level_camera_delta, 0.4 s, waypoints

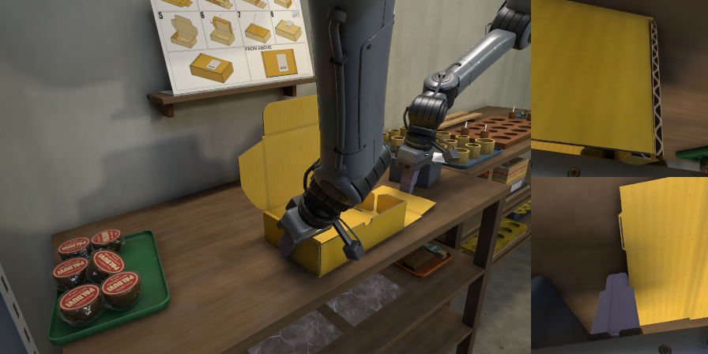R 346 371 800, -10 99 12, -77 0 -64, 0. L 22 366 558, -36 81 47, -81 -2 -58, 14. Base. Camera 390, -2 36 93, 100 7 0

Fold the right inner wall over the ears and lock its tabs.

R490469490501504528500 L501512502502499504497 B500500500
